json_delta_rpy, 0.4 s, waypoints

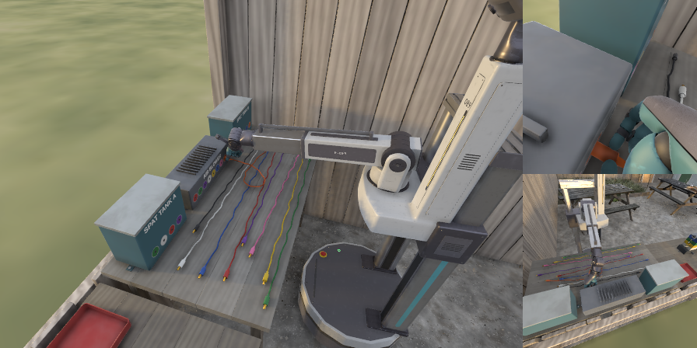R 794 -200 47, 35 14 -93, -5 -99 -16, 0, tips 15 35 105, 19 62 104, 7 32 70, -8 29 64, -17 31 56. Base. Camera 378 944 902, 15 -77 -62, -98 -21 2

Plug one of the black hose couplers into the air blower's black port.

{"arm": {"position": {"x": -20.5, "y": 28.9, "z": 34.8}, "grip": 0.09, "thumb": {"thumb_x": 1.0, "thumb_y": -8.4, "thumb_z": 0.0}, "index": {"index_x": -1.1, "index_y": 6.8, "index_z": 1.0}, "middle": {"middle_x": -1.1, "middle_y": 1.5, "middle_z": 12.0}, "ring": {"ring_x": -0.5, "ring_y": 1.0, "ring_z": 6.4}, "little": {"little_x": 0.1, "little_y": 0.3, "little_z": 8.2}}, "base": {"forward": -0.1, "left": -0.1, "turn_left": 0.0}}
